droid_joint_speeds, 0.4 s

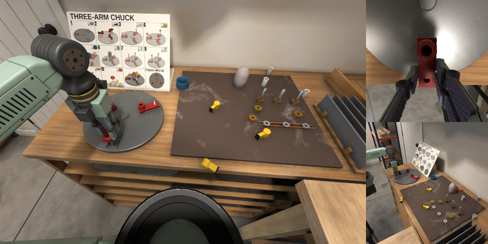R joints -98 102 72 123 70 98 -20, 537 214 935, 0 1 -100, -13 -99 -1, 27. Torso joints 613. Camera 232 -4 1337, 63 -4 -78, -6 -100 0

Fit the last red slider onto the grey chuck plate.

[-0.01, -0.07, 0.13, 0.07, 0.13, -0.08, -0.02, 0.85, 0.000]
